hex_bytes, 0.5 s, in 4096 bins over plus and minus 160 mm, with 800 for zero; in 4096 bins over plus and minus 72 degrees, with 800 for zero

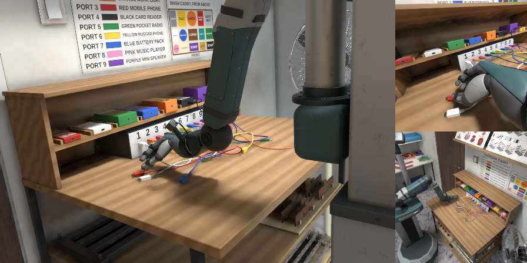R -164 304 888, -83 56 0, -9 -13 99, 16, tips 16 31 124, 24 63 125, 7 63 125. Base. Camera 1117, -2 25 97, 100 8 0

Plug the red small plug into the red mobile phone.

7B68018CF812826836D427FC7DA80B80580E8047FF815805800800800
